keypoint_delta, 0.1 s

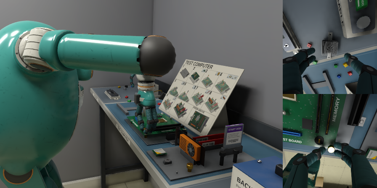R 21 329 840, 0 100 -1, 56 -1 -83, 21, tips 0 -20 146, 12 18 147, -12 19 146. L 0 285 1455, -1 100 1, 100 1 2, 75, tips 0 47 145, 12 -46 146, -12 -46 147. Base. Camera 1223, 0 23 97, 100 -2 0

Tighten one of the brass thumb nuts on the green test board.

R500499499487500487512500514t500500500m500500500 L500500500505500500496500500t500500500i500501500m500500500 B500500500
